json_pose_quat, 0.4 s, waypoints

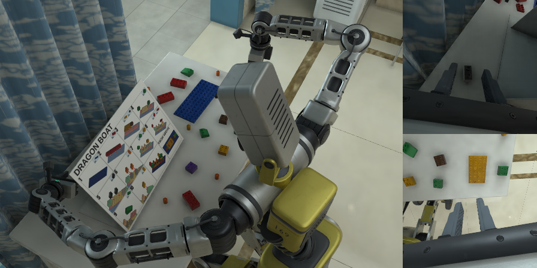R 360 -360 221, 0 0 -100, 39 -92 0, 25. L 611 317 54, 39 -71 -59, -87 -48 0, 45. Base. Camera -230 592 1274, 41 -46 -79, -75 -66 0
{"right": {"position": [0.360, -0.360, 0.221], "rotation": [0.001, 0.980, 0.199, 0.000], "gripper": 0.025}, "left": {"position": [0.611, 0.317, 0.054], "rotation": [0.231, 0.769, -0.452, 0.388], "gripper": 0.045}, "base": [0.000, 0.000, 0.000]}

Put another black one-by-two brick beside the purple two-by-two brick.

{"left": {"position": [0.619, 0.299, 0.018], "rotation": [0.230, 0.767, -0.452, 0.392]}, "base": [0.000, 0.000, -0.001]}
